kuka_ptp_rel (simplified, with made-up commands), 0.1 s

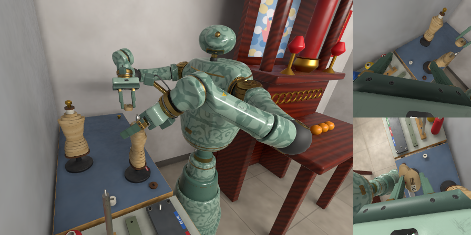R joints 82 25 -58 99 125 -112 25, 472 -35 1187, 6 45 -89, 99 -14 0, 38. L joints 81 64 -57 103 121 -74 8, 537 245 1237, 49 -59 -64, -77 -64 1, 99. Torso joints 405. Base. Camera 696 691 1485, -51 -76 -42, -85 52 8

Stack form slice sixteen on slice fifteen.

R: PTP_REL {A1 0.08, A2 -1.28, A3 0.31, A4 -1.48, A5 0.89, A6 -0.83, A7 -2.01}
R: GRIP(34.3)
L: PTP_REL {A1 0.04, A2 -0.02, A3 -0.01, A4 0.05, A5 -0.04, A6 -0.02, A7 0.09}
